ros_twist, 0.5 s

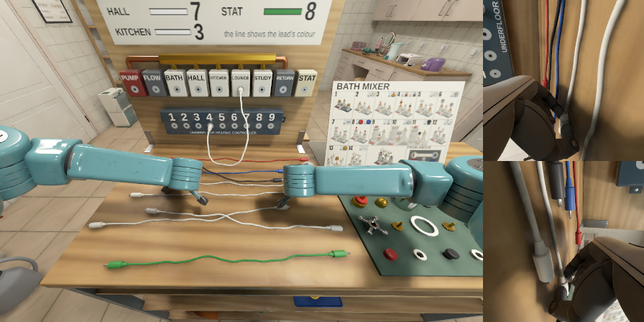R 549 -254 2, 3 -71 -71, 100 0 4, 4, tips 16 33 106, 18 60 108, 6 43 74. L 550 251 2, -1 71 -71, -100 0 2, 4, tips 18 -33 107, 18 -61 108, 6 -43 74. Base. Head 0 41. Camera 197 0 414, 75 0 -66, 0 -100 0

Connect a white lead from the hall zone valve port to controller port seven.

right_twist: {linear: {x: 0.001, y: -0.001, z: 0.025}, angular: {x: 0.00, y: 0.00, z: 0.00}}
right_gripper: {position: 0.000}
right_thumb: {thumb_x: 0.003, thumb_y: 0.012, thumb_z: -0.007}
right_index: {index_x: 0.005, index_y: -0.012, index_z: -0.008}
right_middle: {middle_x: 0.000, middle_y: 0.000, middle_z: -0.006}
left_twist: {linear: {x: 0.000, y: 0.001, z: 0.026}, angular: {x: 0.00, y: 0.00, z: 0.00}}
left_gripper: {position: 0.000}
left_thumb: {thumb_x: 0.002, thumb_y: -0.014, thumb_z: -0.008}
left_index: {index_x: 0.003, index_y: 0.012, index_z: -0.008}
left_middle: {middle_x: 0.000, middle_y: 0.001, middle_z: -0.005}
cmd_vel: {linear: {x: 0.000, y: 0.000}, angular: {z: 0.000}}
head: {pan: 0.00, tilt: 0.00}
